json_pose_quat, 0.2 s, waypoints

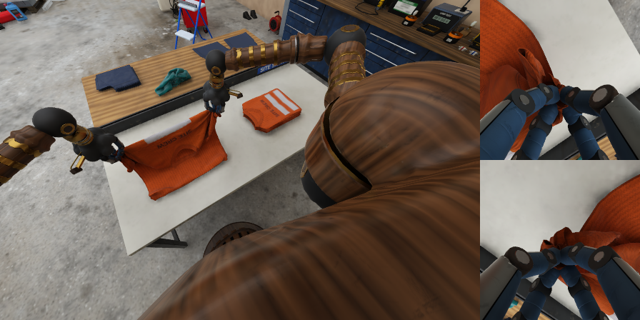R 709 -303 227, 25 0 -97, 0 100 0, 3, tips 0 -10 179, 12 0 179, -1 13 179, -15 2 179. L 709 217 225, 25 1 -97, 0 100 1, 6, tips 0 12 180, 12 0 181, 1 -14 181, -14 0 181. Base. Head -34 60. Camera 93 -38 839, 40 -28 -87, -56 -83 0
{"right": {"position": [0.709, -0.303, 0.227], "rotation": [0.127, -0.001, 0.992, -0.001], "gripper": 0.003, "thumb": [0.000, -0.010, 0.179], "index": [0.012, 0.000, 0.179], "middle": [-0.001, 0.013, 0.179], "ring": [-0.015, 0.002, 0.179]}, "left": {"position": [0.709, 0.217, 0.225], "rotation": [0.128, 0.001, 0.992, 0.003], "gripper": 0.006, "thumb": [0.000, 0.012, 0.180], "index": [0.012, 0.000, 0.181], "middle": [0.001, -0.014, 0.181], "ring": [-0.014, 0.000, 0.181]}, "base": [0.000, 0.000, 0.000], "head": [-0.593, 1.055]}

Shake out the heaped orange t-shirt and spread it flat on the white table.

{"right": {"position": [0.734, -0.303, 0.203], "rotation": [0.139, -0.002, 0.990, -0.001], "gripper": 0.000, "thumb": [0.000, 0.021, 0.156], "index": [-0.031, 0.000, 0.143], "middle": [0.000, -0.028, 0.145], "ring": [0.028, 0.000, 0.144]}, "left": {"position": [0.735, 0.216, 0.203], "rotation": [0.136, 0.000, 0.991, 0.000], "gripper": 0.000, "thumb": [0.000, -0.020, 0.156], "index": [-0.035, 0.000, 0.140], "middle": [0.000, 0.035, 0.141], "ring": [0.034, 0.000, 0.141]}}
